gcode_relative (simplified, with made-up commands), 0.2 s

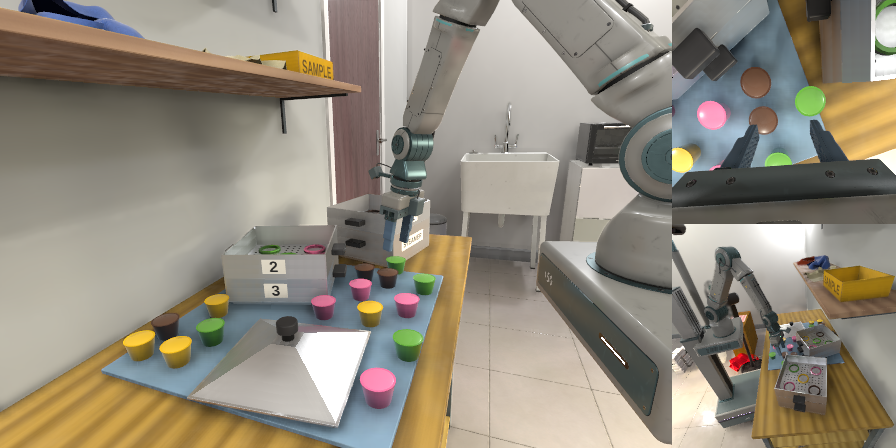R 422 -285 107, 15 -8 -99, -49 -87 -1, 63. Camera 402 543 382, 18 -95 -27, -98 -18 -4

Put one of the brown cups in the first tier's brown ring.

G91 G1 X14.0 Y18.7 Z-19.3 A-0.1 B0.0 C-0.3 S62.7
